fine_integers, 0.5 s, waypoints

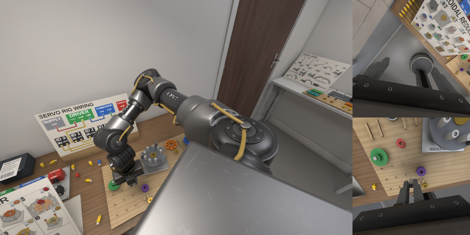R 396 -214 116, 0 1 -100, -54 -84 -1, 12. L 522 359 445, 0 0 -100, 0 -100 0, 110. Base. Head -60 42. Camera 92 -72 754, 37 -64 -67, -87 -50 0
39592,-21383,11625,-30112,8770,6,1164,52167,35949,44466,31405,5,-19,11000,0,0,0,-10467,7319

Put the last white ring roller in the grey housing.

38150,-36229,16199,-28252,13756,79,789,52139,35948,44486,31409,7,-6,11000,-6,1,-1,-10462,7319
